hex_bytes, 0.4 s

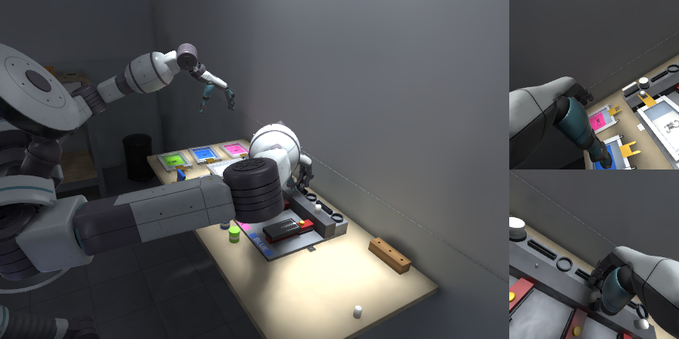R 177 664 1150, 0 100 -1, 87 1 49, 23, tips 1 37 150, 33 80 154, 9 80 155. L -144 491 1494, 0 100 0, -86 0 -51, 119, tips 22 14 152, 30 -130 154, 6 -130 154. Base. Camera 1616, 2 46 89, 100 -4 0

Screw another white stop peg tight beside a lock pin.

5D7736801800800800CD18017F67FE8008008008008008008008008008008008000008008008008008008008008008007FF80C815
